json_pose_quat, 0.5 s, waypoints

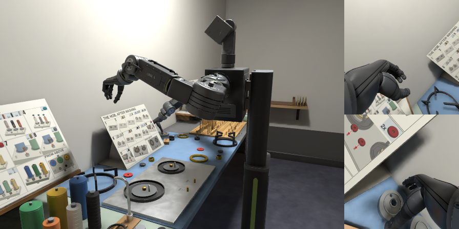R 579 -306 57, 1 0 -100, 98 18 1, 81, tips 13 -14 101, 18 92 102, 4 93 104, -11 94 101, -24 91 84. L 440 380 400, 34 -9 -94, -91 24 -35, 22, tips 13 -22 104, 20 -56 105, 5 -56 105, -8 -34 55, -18 -33 50. Base. Camera -147 1241 555, 35 -91 -21, -93 -36 0
{"right": {"position": [0.579, -0.306, 0.057], "rotation": [0.005, 0.641, 0.768, 0.005], "gripper": 0.081, "thumb": [0.013, -0.014, 0.101], "index": [0.018, 0.092, 0.102], "middle": [0.004, 0.093, 0.104], "ring": [-0.011, 0.094, 0.101], "little": [-0.024, 0.091, 0.084]}, "left": {"position": [0.440, 0.380, 0.400], "rotation": [0.109, -0.599, 0.781, -0.140], "gripper": 0.022, "thumb": [0.013, -0.022, 0.104], "index": [0.020, -0.056, 0.105], "middle": [0.005, -0.056, 0.105], "ring": [-0.008, -0.034, 0.055], "little": [-0.018, -0.033, 0.050]}, "base": [0.000, 0.000, 0.000]}

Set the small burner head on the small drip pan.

{"right": {"position": [0.583, -0.307, 0.012], "thumb": [0.013, -0.015, 0.101], "little": [-0.024, 0.092, 0.083]}, "left": {"position": [0.440, 0.380, 0.399], "gripper": 0.021, "middle": [0.005, -0.057, 0.105]}}
